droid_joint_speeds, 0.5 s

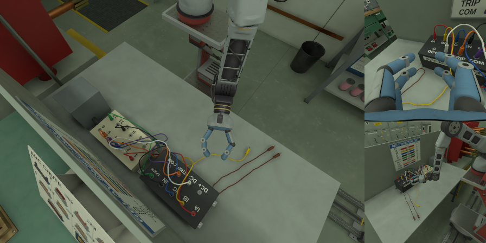R joints -52 59 117 22 -63 97, 627 473 182, 79 47 -40, 45 -88 -13, 40, tips 18 -28 147, 18 28 147, -18 28 147, -18 -28 146. Torso joints 591. Base. Camera 862 500 830, -36 -28 -89, -64 77 1

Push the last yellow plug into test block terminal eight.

[0.10, -0.25, 0.02, -0.59, 0.75, 0.54, 0.68, 0.000, 0.000, 0.000, 0.000, 0.000, 0.000, 0.000, 0.000, 0.000, 0.000, 0.000, 0.000, 0.000, 0.000, 0.000, 0.000]
